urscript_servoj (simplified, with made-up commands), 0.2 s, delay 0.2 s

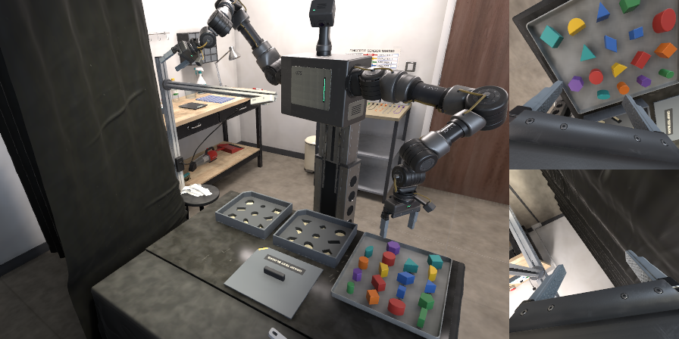R joints 161 32 -147 121 -81 -12 -130, 529 -471 657, 60 -62 -50, 80 44 41, 110. L joints 64 87 -99 119 -59 -17 7, 277 520 153, 0 0 -100, 94 -34 0, 110. Torso joints 859. Base. Camera 1201 874 815, -58 -69 -43, -75 66 -4
right: servoj([2.8059, 0.5545, -2.5596, 2.1157, -1.4111, -0.2088, -2.2758])
right: rq_move(0)
left: servoj([1.1247, 1.5249, -1.7347, 2.0761, -1.0255, -0.2968, 0.1191])
left: rq_move(0)
set_torso([0.859])
set_base([0.000, 0.000, 0.0000])

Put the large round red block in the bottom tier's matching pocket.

right: servoj([2.8046, 0.5534, -2.5593, 2.1142, -1.4108, -0.2086, -2.2761])
left: servoj([1.0268, 1.4312, -1.7854, 1.9741, -0.8829, -0.3417, 0.0717])
left: rq_move(95)
set_base([0.000, 0.000, -0.0002])
